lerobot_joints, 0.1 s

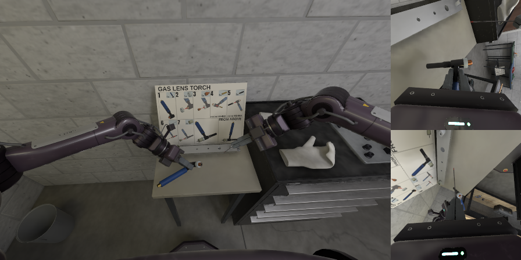R joints 79 74 -84 113 -54 27 19, 452 -168 200, 6 71 -71, -88 -30 -37, 1. L joints 71 43 -89 99 -51 21 -70, 426 5 104, -21 -69 -69, -50 -53 68, 13. Torso joints 804. Base. Camera 134 -5 652, 66 -4 -75, -6 -100 0
{"right_j1.pos": 79.1, "right_j2.pos": 73.6, "right_j3.pos": -83.6, "right_j4.pos": 112.5, "right_j5.pos": -54.1, "right_j6.pos": 27.3, "right_j7.pos": 18.9, "right_grip.pos": 1, "left_j1.pos": 71.1, "left_j2.pos": 42.6, "left_j3.pos": -89.4, "left_j4.pos": 98.6, "left_j5.pos": -51.5, "left_j6.pos": 21.4, "left_j7.pos": -70.2, "left_grip.pos": 11, "t1.pos": 803.8, "forward.pos": 0.0, "left.pos": 0.0, "turn_left.pos": 0.0}

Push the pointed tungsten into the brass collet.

{"right_j1.pos": 80.4, "right_j2.pos": 74.1, "right_j3.pos": -86.3, "right_j4.pos": 114.2, "right_j5.pos": -55.1, "right_j6.pos": 36.1, "right_j7.pos": -5.4, "right_grip.pos": 0, "left_j1.pos": 71.2, "left_j2.pos": 42.7, "left_j3.pos": -89.4, "left_j4.pos": 98.7, "left_j5.pos": -51.6, "left_j6.pos": 21.5, "left_j7.pos": -70.1, "left_grip.pos": 0, "t1.pos": 803.3, "forward.pos": 0.1, "left.pos": 0.0, "turn_left.pos": 0.0}
